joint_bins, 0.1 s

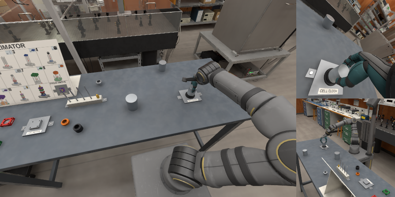R joints -55 -38 -70 123 -63 46 44, 402 -205 70, -1 -1 -100, 87 -50 0, 34, tips 12 13 104, 20 59 105, 5 59 105. Torso joints 454. Base. Camera 13 140 541, 61 -15 -78, -23 -97 0

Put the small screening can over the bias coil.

128 128 128 128 128 127 128 62 128 128 128 128 128 128 128 128 128 128 128 128 128
